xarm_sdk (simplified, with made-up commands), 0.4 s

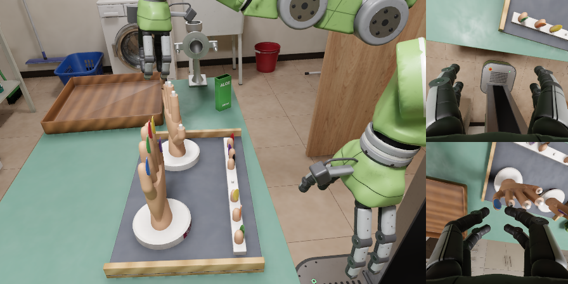R 632 -210 1097, 14 3 -99, -26 97 0, 26, tips 18 -20 146, 18 21 147, -18 21 146, -18 -21 146. L 339 167 987, 14 -10 -99, 14 -98 12, 126, tips 18 74 147, 18 -74 147, -18 -74 147, -18 74 147. Base. Camera 543 454 1366, -5 -81 -59, -100 8 -3
right.set_servo_cartesian([632.3, -209.7, 1096.8, -180.0, 8.0, -165.2])
right.set_gripper_position(172)
right.move_thumb(18.2, -20.1, 146.2)
right.move_index(18.4, 21.4, 147.0)
right.move_middle(-18.4, 20.6, 146.3)
right.move_ring(-18.4, -20.5, 146.4)
left.set_servo_cartesian([339.3, 166.9, 987.0, 173.1, -6.9, 8.9])
left.set_gripper_position(850)
left.move_thumb(18.4, 74.0, 146.6)
left.move_index(18.4, -74.1, 146.5)
left.move_middle(-18.4, -74.1, 146.5)
left.move_ring(-18.4, 74.1, 146.5)
base.move(0.0, 0.0, 0.0)

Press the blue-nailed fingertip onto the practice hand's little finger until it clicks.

right.set_servo_cartesian([639.0, -208.3, 1095.3, -180.0, 8.0, -163.7])
right.set_gripper_position(106)
right.move_thumb(18.2, -16.1, 146.2)
right.move_index(18.4, 15.4, 146.0)
right.move_middle(-18.4, 16.6, 146.3)
right.move_ring(-18.4, -15.5, 146.4)
left.set_servo_cartesian([339.2, 167.0, 986.9, 173.1, -6.9, 9.0])
base.move(-0.1, -0.1, 0.0)
